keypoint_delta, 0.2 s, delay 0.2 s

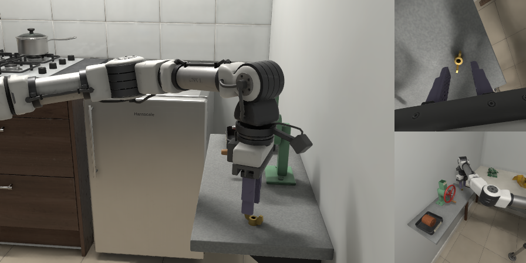R 103 375 694, 0 100 0, -36 0 -93, 36. Base. Camera 421, 0 33 94, 100 -1 0

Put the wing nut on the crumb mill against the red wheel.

R506528499503500501503501501 B500500500
